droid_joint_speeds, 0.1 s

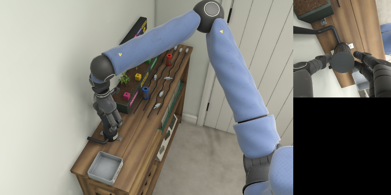R joints -38 134 42 108 -74 29 -6, 705 -394 115, -1 -1 -100, -85 53 1, 60, tips 0 -42 176, 15 40 178, -15 40 178. Torso joints 447. Base. Camera 361 301 1081, 16 -66 -73, -97 -23 -1

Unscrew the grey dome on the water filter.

[-0.07, -0.03, 0.09, 0.00, -0.07, -0.05, 1.80, 0.60, 0.000, 0.000, 0.000, 0.000, 0.000, 0.000, 0.000, 0.000, 0.000, 0.006, 0.000, 0.000, 0.00]
